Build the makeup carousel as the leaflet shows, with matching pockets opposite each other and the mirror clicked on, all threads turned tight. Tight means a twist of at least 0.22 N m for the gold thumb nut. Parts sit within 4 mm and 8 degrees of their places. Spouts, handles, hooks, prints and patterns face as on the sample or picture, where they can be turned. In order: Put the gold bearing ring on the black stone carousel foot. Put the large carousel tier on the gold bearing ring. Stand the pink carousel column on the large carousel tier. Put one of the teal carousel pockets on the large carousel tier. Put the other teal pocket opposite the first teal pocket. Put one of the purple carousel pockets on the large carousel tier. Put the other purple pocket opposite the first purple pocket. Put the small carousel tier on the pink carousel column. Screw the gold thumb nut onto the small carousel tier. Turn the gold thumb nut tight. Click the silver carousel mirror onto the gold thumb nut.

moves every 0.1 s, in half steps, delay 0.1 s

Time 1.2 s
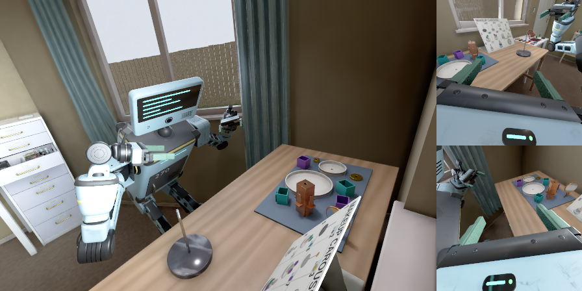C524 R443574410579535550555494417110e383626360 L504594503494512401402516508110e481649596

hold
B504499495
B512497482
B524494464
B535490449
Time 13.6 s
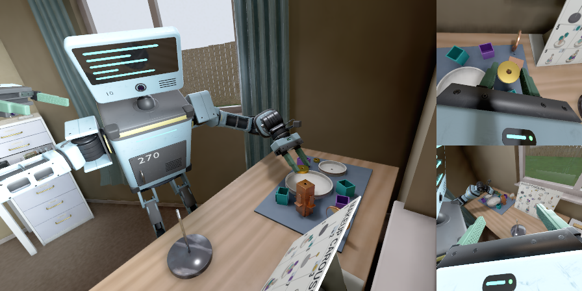C524 R396514364594535502505494400110e316566353 L560604402533570437411500454046e541597507

L400484456500522500500
L401484458500522500500
L401484458498524501500
L401484455498524501500
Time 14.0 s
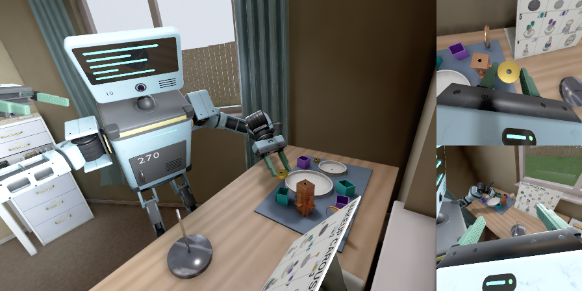C524 R396514364594535502505494400110e316566353 L538600393522570432405500469046e541601495

L400484456500522500500
R499500498 L401482458500522500500
L401482458500522500500
L401484458501524502500
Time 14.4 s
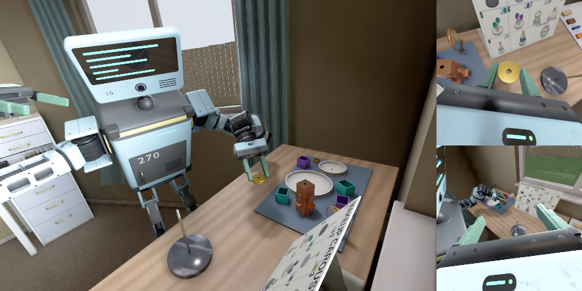C524 R396514364594535502505494400110e316566353 L517597383510570429401500486046e538604478

L401484458500524503500
L401482458498522501500
L401482458500522500500
L398482457500524500500
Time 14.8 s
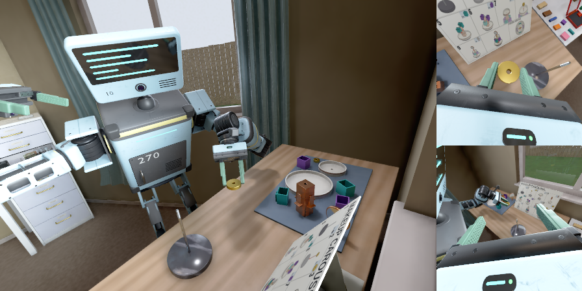C524 R396514364594535502505494400110e316566353 L495593374498570429400500503046e533604460

L401484458500524500500
L402484460498522501500
L399482459498522501500
L402482460498522501500
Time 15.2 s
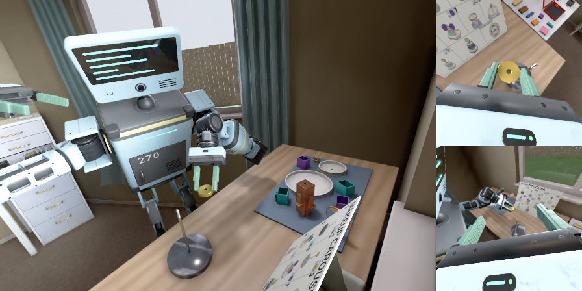C524 R396514364594535502505494400110e316566353 L473590365486570430402499520046e524602444

L409494462500522500500
L419508467500518500500
L449522480500512500500
L478530494
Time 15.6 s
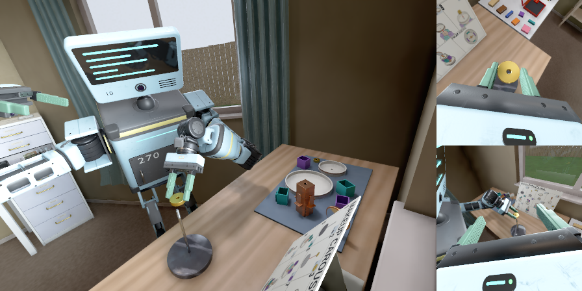C524 R396514364594535502505494400110e316566353 L457591358477571433405500532046e515601434

L497522500
hold
hold
L500500500
hold
